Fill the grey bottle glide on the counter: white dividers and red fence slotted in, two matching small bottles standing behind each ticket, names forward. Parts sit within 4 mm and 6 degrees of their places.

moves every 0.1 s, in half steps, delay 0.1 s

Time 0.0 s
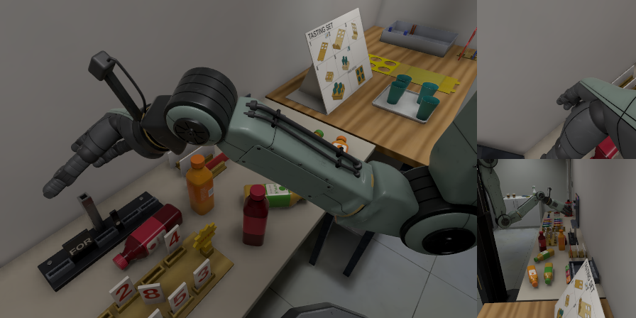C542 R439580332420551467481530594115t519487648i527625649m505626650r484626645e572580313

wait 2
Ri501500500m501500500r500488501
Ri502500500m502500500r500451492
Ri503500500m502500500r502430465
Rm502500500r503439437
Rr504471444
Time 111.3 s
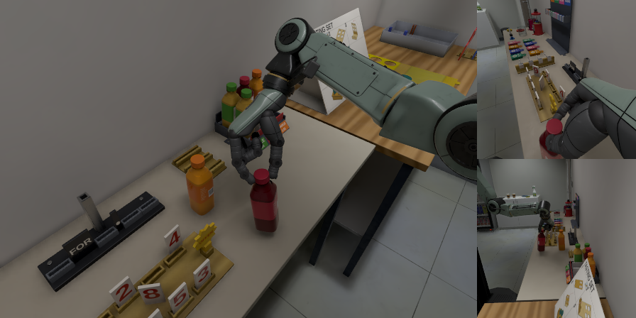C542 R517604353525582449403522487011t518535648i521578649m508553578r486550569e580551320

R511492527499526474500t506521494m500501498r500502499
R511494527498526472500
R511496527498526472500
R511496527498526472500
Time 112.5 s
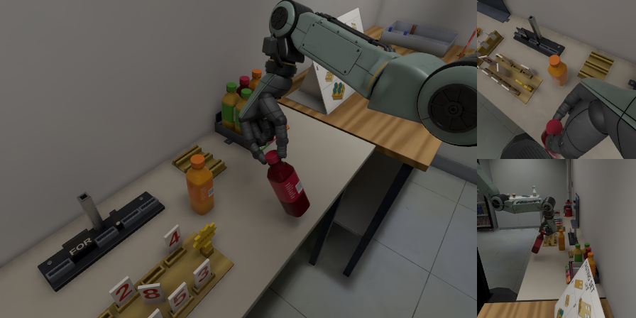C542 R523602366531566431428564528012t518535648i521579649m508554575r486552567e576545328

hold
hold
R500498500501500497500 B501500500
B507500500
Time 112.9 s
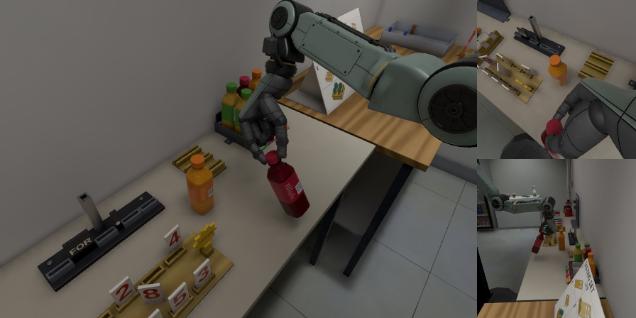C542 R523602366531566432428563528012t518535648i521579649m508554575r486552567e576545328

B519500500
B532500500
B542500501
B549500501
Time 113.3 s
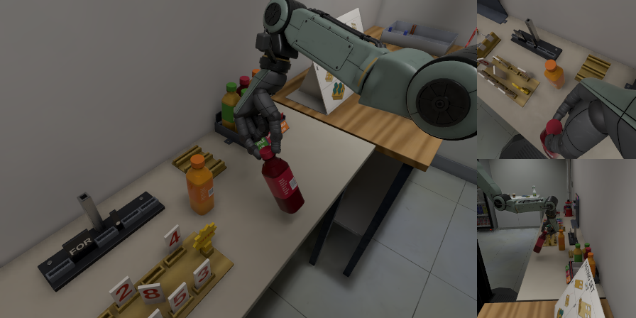C542 R519602371531567432428563529012t519535648i521579649m508554575r486552567e571545333

B552500501
Rt507522493i503481495 B551500500
B545500500
B536500500
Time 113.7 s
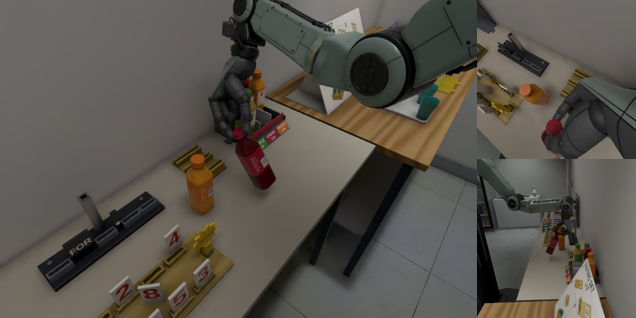C542 R503603389532566432428564528012t519535648i521579649m508554575r486552567e557545350

B525500500
B512500500
Rt506520494
R506492494
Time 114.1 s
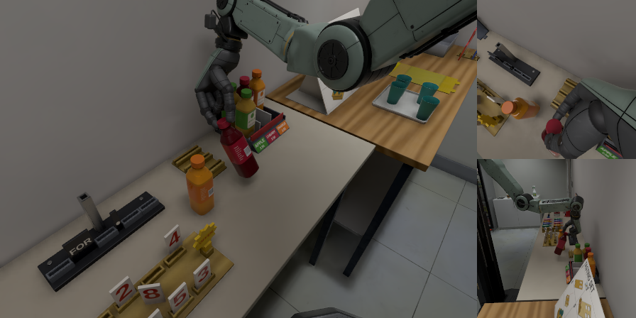C542 R495603398532566432429564528008t522539647i521577649m508554575r486552567e549545359

R504498495500500500500t498510497i502489496
R500504500i501491497
R496504505t495487504i498510504m500499514r500496512
R498500504t496491503i498508503
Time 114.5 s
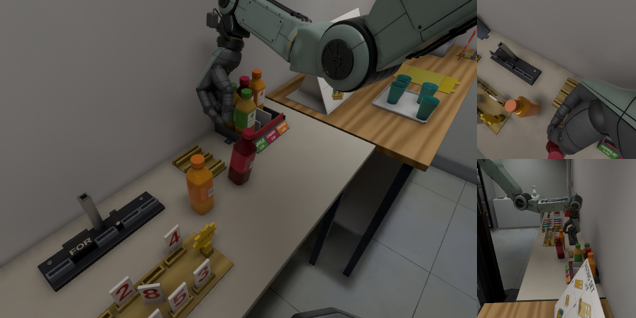C542 R496602397532566432428564528000t523551644i523565646m508554575r486552567e549545359

Rt498501500i500498500m500499509r500498507
Rt501516495i503484494m500501497r500501497
Rt502519494i503482493m500500496r500500496
Rt501512495i502488495m500500496r500500497
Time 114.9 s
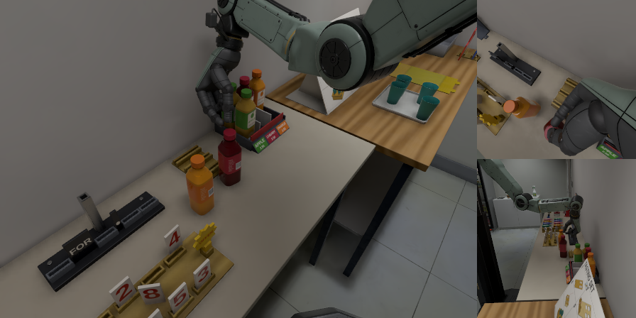C542 R496602397532566432429564528000t521549646i523565647m508552586r486549577e549544359

Rt501511496m500500496r500501497
Rt501510496r500501497
Ri502490496m500500496r500501497
Rt501509495m500500497r500501497
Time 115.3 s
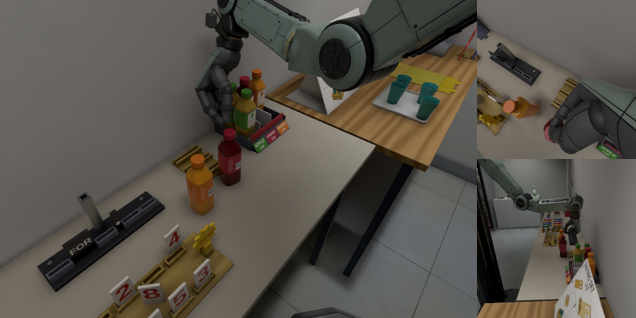C542 R496602397532566432429564528000t520550645i523564647m508553581r486550572e549544359

Rm500500497r500501497
Rt501508496m500501497r500501497
Rt501508496i502491496r500501498
Rt501508496i502492496
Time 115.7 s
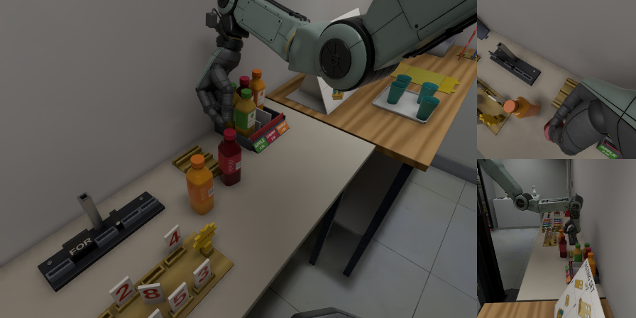C542 R496602397532566432429564528000t520550644i523564647m508553577r486551568e549544359

hold
Rt501507496
R502500499500498507500t500502498i500498499m500500502r500499501
R504500499500496517500t499488502i499512503m500499507r500498506
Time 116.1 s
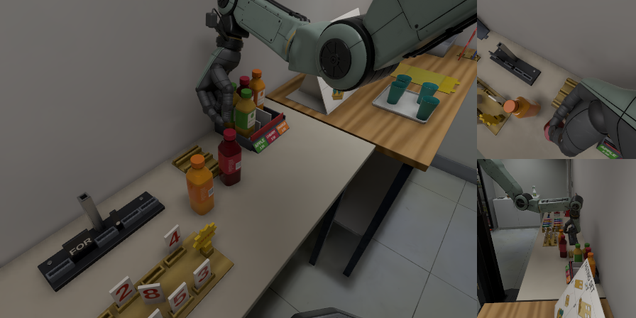C542 R496602397532566432428564528000t521549644i524563646m508554576r486552567e549544359

R507500500501494526500t498476504i497525505m500499510r500498509
R510500500500494532500t499475504i496525504m499501509r500500508
R512502499499492534500i497515502m499500507r500499507
R510502500500492536500t500494501i498504500
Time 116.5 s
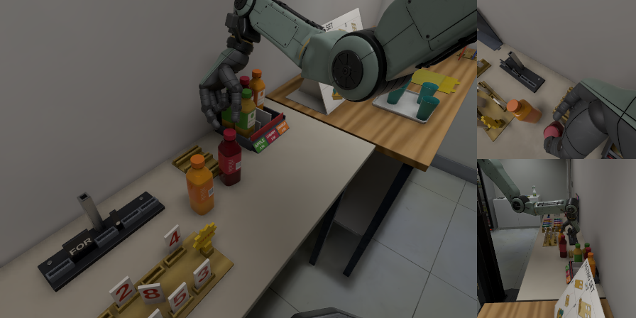C542 R497602397519572434413544523027t519525648i521588651m508553587r486550577e556549357

R510504500499492534500
R510504500499492534500t500501501
R510506500499494534500
R512504499497494536500t500502500
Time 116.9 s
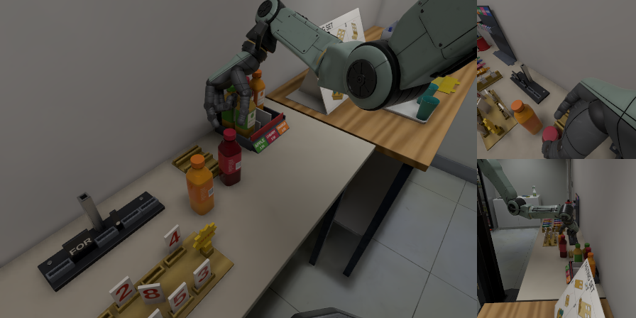C542 R499603397503575434404520518028t519524649i520589651m507553589r487549579e562551355

R509504499498494533500
R506506498501494526500
R504504499501496516500
hold
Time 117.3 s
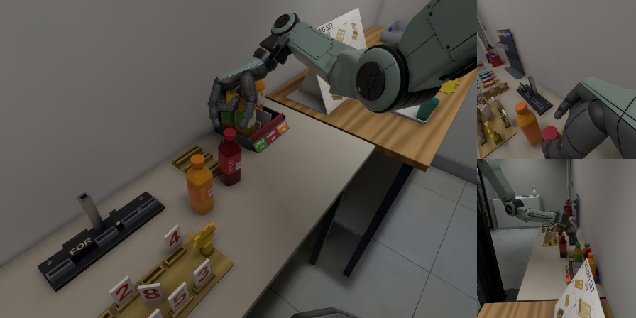C542 R500604397491575434401500514026t519525648i520589651m507553589r487549579e565552355

hold
R497514492497502499500
R497528488
R497532488
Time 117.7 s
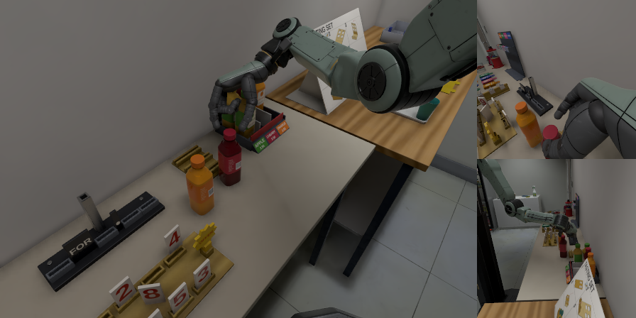C542 R500606396490574433401500514026t519525648i520589651m507553589r487549580e565552355

R498524489
R498514494t500501500
hold
hold
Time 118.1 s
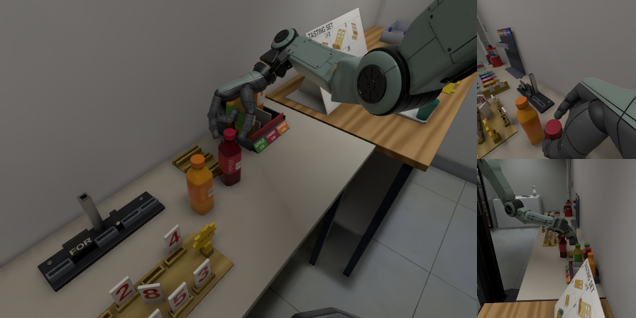C542 R499611394490574433401500514026t520526648i520589651m507553589r487549580e565552354

hold
Rt500502500i500496500
Rt500505500i500493500
Rt500509500i501490500
Rt500510500i500494500
Rt500498500i501494500
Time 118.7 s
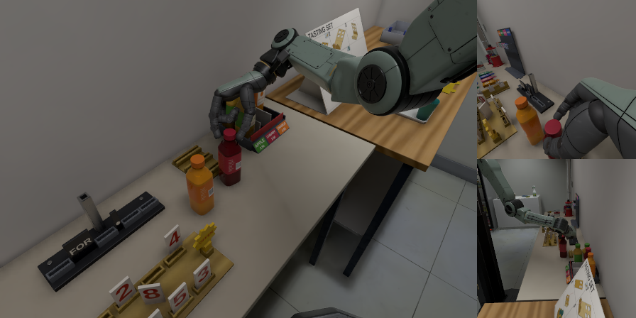C542 R499611395490574433401500515016t520531649i521581651m507553589r487549579e565552354

R500500500t500500499i500497499
Rt501507498i502488497m500500498r500500498
Rt502518495i503481493m501500496r500500496
Rt502521494i503479492
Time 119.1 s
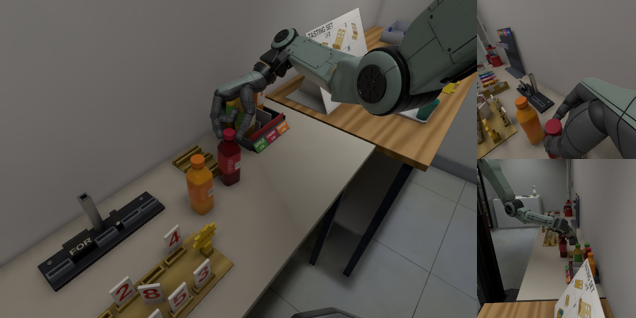C542 R499611395490574433401500515013t520533648i521577650m508553587r487549578e565552354

Rt502521494i503478493m500500496r500500496
R500492500m500500496r500500497
R500480500m500500496r500500497
R505468504500510500500m500500496r500501497
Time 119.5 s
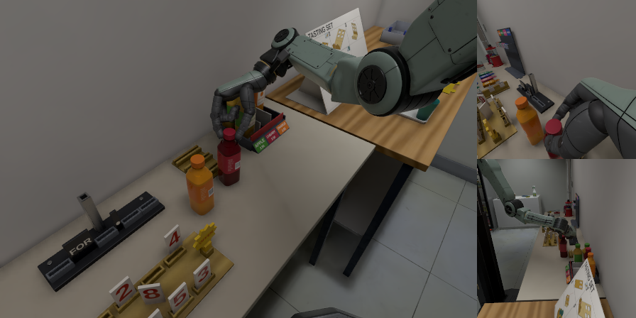C542 R499610394490574433401500515012t519533648i521576650m508553583r487549574e565553354

R511464509500524500500
R519466514500534500500m500500496r500501497
R524472518500536500500
R526480521500538500500t504521494m500501497r500501497
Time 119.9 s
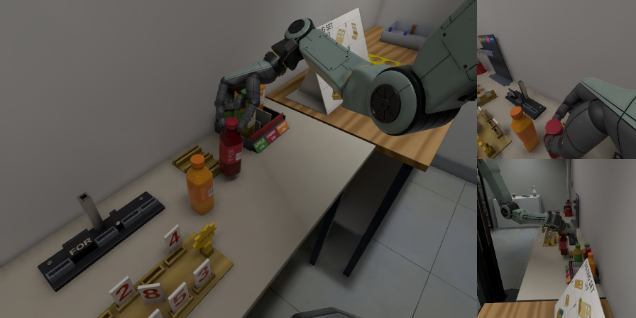C542 R501603397478574437406501533012t518533648i521576650m508553578r487550570e570557347

R526484524500538500500
R526486524502538499500
R526488524502538499500t505521494r500501499
R526488524503538501500
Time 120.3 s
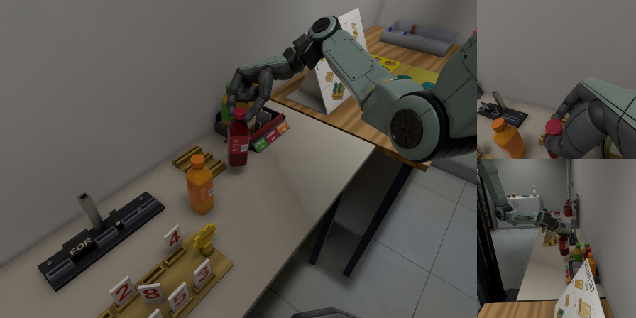C542 R507600404459575448422501562013t518533648i521576650m508554576r486551568e577562334

R526486524503538501500
R526488524502536499500
R526488524500536500500
R526488524500538500500
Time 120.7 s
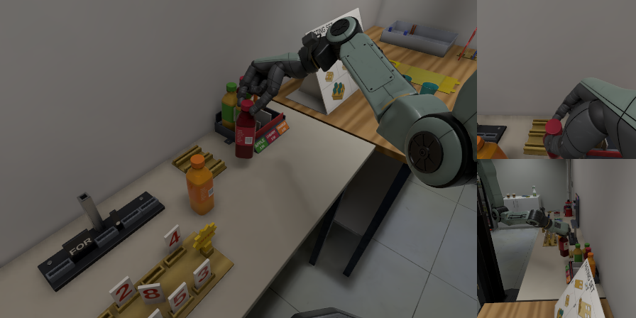C542 R511598409448576460439500579013t519533648i521576650m508554576r486551567e579564327

R525486522502538499500
R523486520502538499500
R523486520502538499500
R523488520502538499500
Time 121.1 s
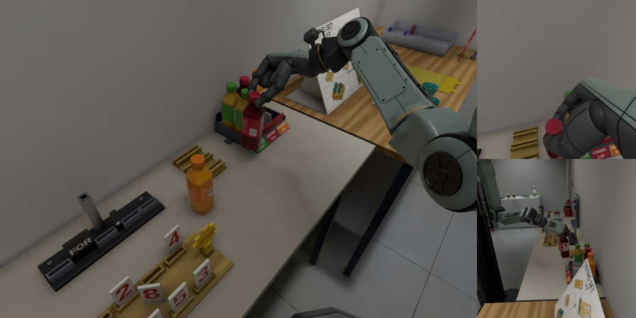C542 R516596415439576477465500594013t519533648i521576650m508554576r486551567e581565318

R523488523502538499500
R522486522503538501500
R522486522503538498500
R522488522503538498500
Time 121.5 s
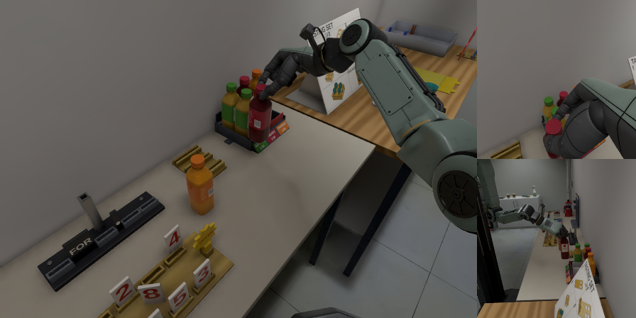C542 R521594421435576496493499600013t519533648i521576650m508554576r486551567e583566310

R520488523502538499500
R518488524502538499500
R518490524502538499500
R517492525503538501500
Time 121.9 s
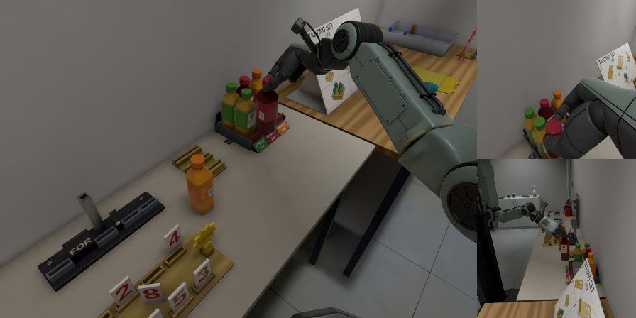C542 R526591427439577518526498597013t519533648i521576650m508554576r486551567e584566306

R515492529503538501500
R513492530502538499500
R510492529502538499500
R507494529502538499500
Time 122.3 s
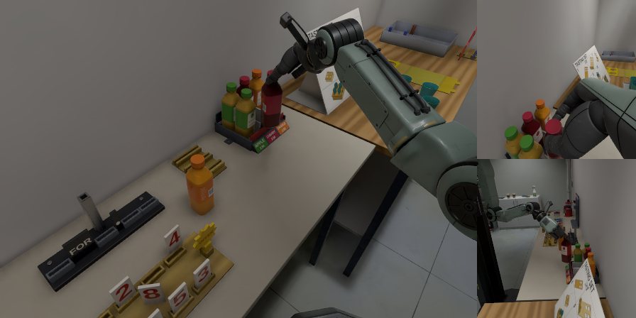C542 R529590434445576534549497587013t519533648i521576650m508554576r486551567e583566308

R504494531503538501500
R500494529503538501500
R498494526501538502500
R495496525501538502500
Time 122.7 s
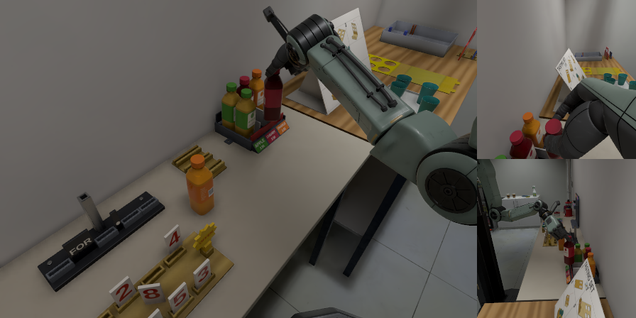C542 R530590442458575551574496567013t519533648i521576650m508554576r486551567e577565317

R491496523501540502500
R486496519501538502500
R482496517499538503500
R483498514498538504500
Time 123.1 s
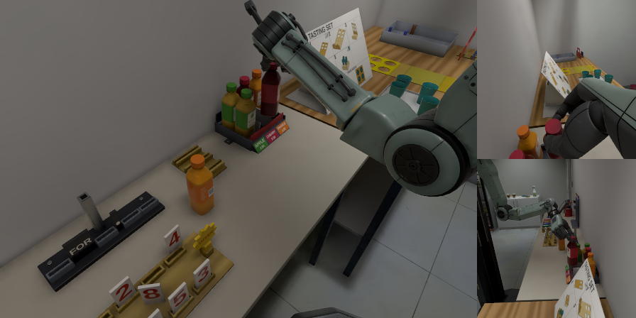C542 R528590446472574561589497546013t519533648i521576650m508554576r486551567e571563325

R482498512498538504500
R482500510499536503500
R483502507499530503500
R488502503498524501500
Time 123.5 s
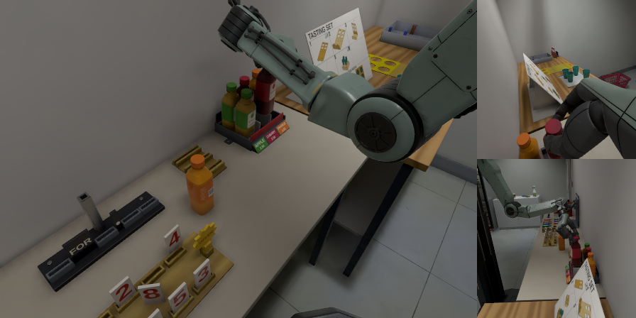C542 R525590450487574566598499520013t519533648i521576650m508554576r486551567e559559336

R496502501498516501500
R499500498500508500500
R501498497500504500500
hold
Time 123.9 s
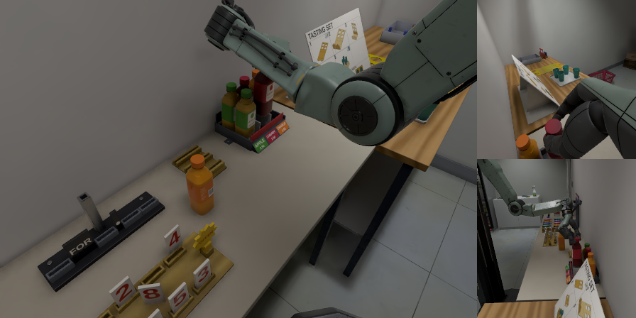C542 R524591450494574567600500509013t519533648i521576650m508554576r486551567e554555341

hold
hold
R497498499
R494498499
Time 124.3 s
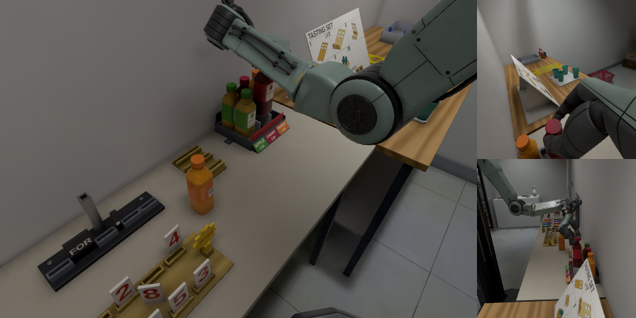C542 R524591450494574567600500509013t519533648i521576650m508554576r486551567e553555341

R489500498501498502500t505522494i503479493
R486506497
R489514498501500502500
R490520500501500502500
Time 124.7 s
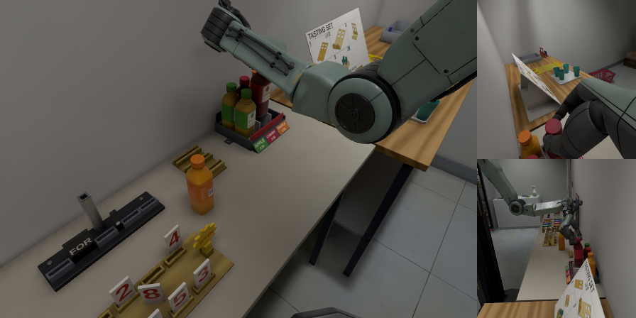C542 R522593450493574567600500509013t520533648i521576650m508554576r486551567e553555341

R492528503
R493536504
R495542503
R497542499
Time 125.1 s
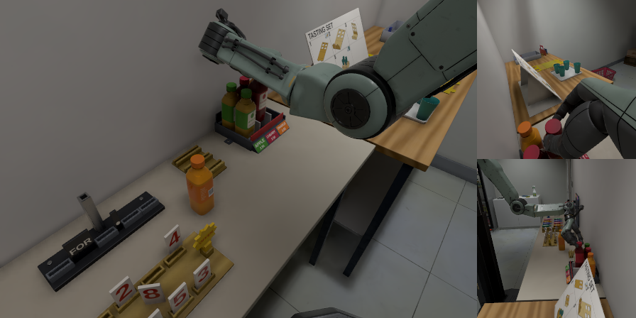C542 R520600451493574567600501509013t520533648i521576650m508554576r486551567e551554343

R499534498496500498500
R500526500492500496500
R498516501492500496500
R500508500
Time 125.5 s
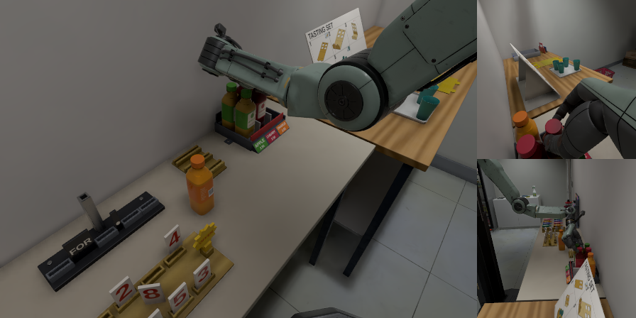C542 R520608451495576565600499509013t520533648i521576650m508554576r486551567e549552345

R499500498499500498500
hold
hold
hold
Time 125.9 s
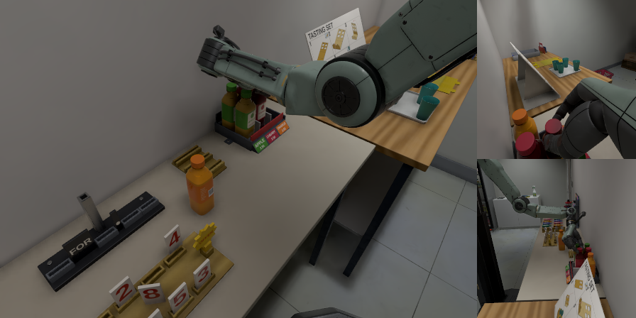C542 R519609451496577564600498509013t521533648i521576650m508554576r486551567e548551346

R501502502t501511497i501489497
Rt500499500i500499500
Ri500501500
hold
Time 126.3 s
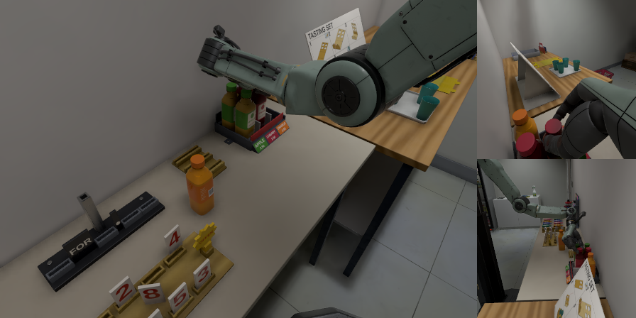C542 R519609451496577564600498509016t521531648i521578650m508554576r486551567e548551346

R500502500t501500500i500501500
Rt500499500i500501500
Rt500496500i499503500
Rt500497500i500503500
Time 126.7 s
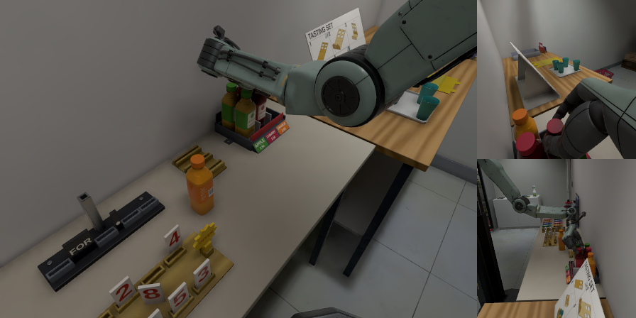C542 R519609451496577564600498509017t521531648i521579650m508554576r486551567e548551346

Rt500498500i500503500m500499502r500499502
Rt500501500i500502500m500499507r500498506
Rt499501500r500499506
Rm500500507r500499507
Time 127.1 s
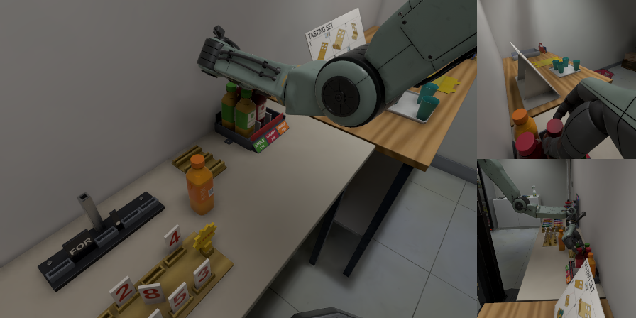C542 R519609451496577564600498509020t521529648i520583650m508553580r487550571e548551346

Rm500500506r500499506
Rm500500506r500499505
Rm500500503r500499503
R500490500m500500502
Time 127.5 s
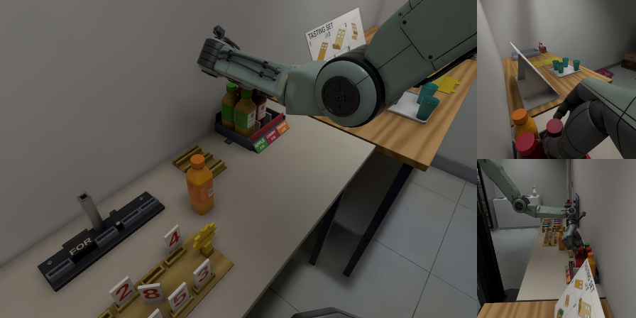C542 R519609451496577564600498509019t520529648i520583650m508552588r487549579e548551346

R500472500r500500501
R499462496500492500500
R497466488498476501500
R495474479500466500500
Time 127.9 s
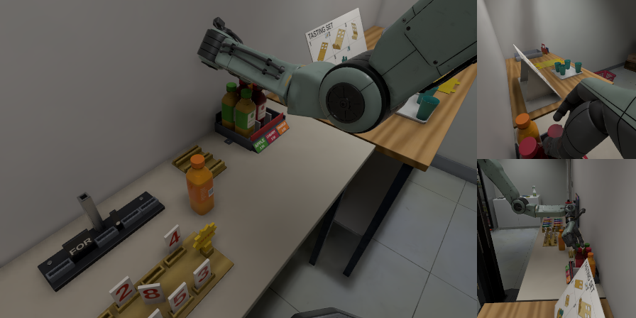C542 R519603451493577563599498514019t520529648i520583650m508552589r487549579e550553344

R492480474501462502500
R489488469501462502500
R488494467501462502500
R486498468501462502500
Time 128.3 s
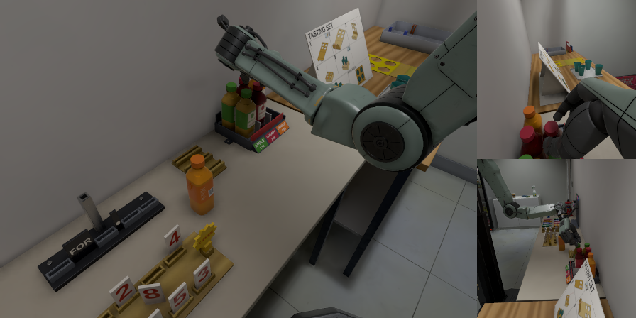C542 R516599444475577558591499541019t520529648i520583650m508552589r487549580e560560333

R485498467500462500500
R485500464500462500500
R488500465499462503500
R486502466499462503500
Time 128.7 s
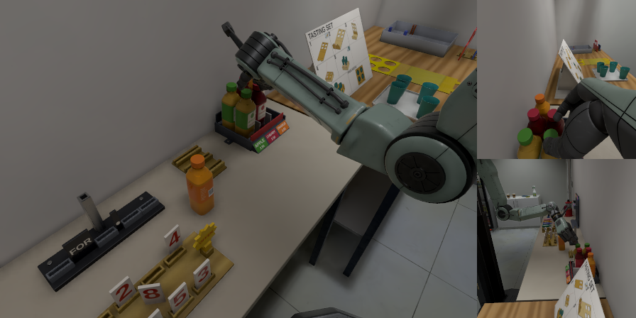C542 R512599435457577547573500568019t520529648i520583650m508552589r487549580e572564320

R486502466501462502500
R485504464501462502500
R485504464499464503500
R485502464499462503500
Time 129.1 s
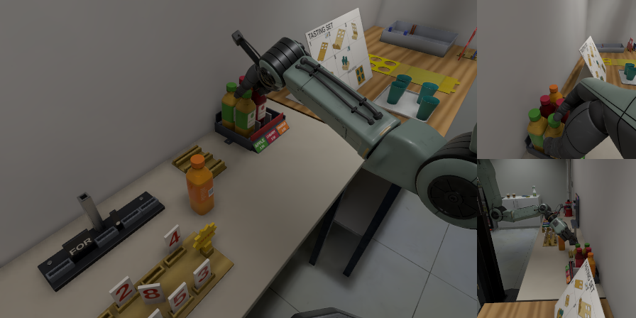C542 R508600428446577535554500584019t520529648i520583650m508552589r487549580e578565314

R485502464500462500500
R485502467500462500500
R485502467498462501500
R484500465499462503500
